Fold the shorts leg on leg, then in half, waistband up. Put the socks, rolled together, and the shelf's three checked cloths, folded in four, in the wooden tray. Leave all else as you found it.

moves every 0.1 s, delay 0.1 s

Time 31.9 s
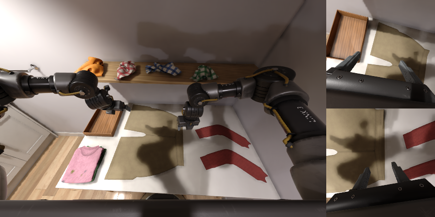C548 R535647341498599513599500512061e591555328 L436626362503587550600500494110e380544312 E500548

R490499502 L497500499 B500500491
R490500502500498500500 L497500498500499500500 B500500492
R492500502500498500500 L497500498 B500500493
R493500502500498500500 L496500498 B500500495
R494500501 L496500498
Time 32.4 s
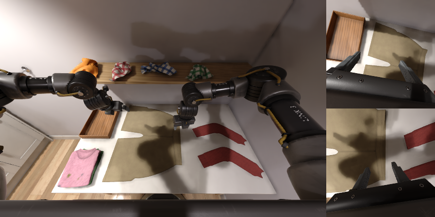C548 R530647342498599514599500516061e586556329 L435626361502587550600500496110e378544310 E500548

R495500500500499500500 L496499498500499500500 B500500499
R496499500 L496499498
hold
R499500501 L498500499
hold
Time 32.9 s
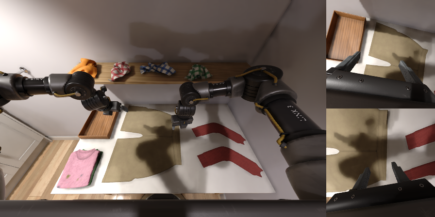C548 R528647343498599514599500517061e585556330 L433626360501587550600500497110e377544309 E500548

R500500500500499500500
hold
hold
hold
L500501500
Re500501500 L500503500e500503500
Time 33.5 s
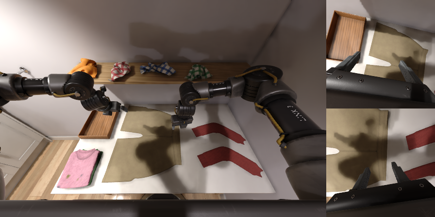C548 R527647343498599514598500518061e585556330 L433626360501587550600500497110e377545309 E500548

R500499500e500501500 L500506500e500506500
Re501502500 L500507500e500508500
Re501502500 L500509500e500510500
Re501503500 L500511499e500512500
Re501503500 L500513500e500513500
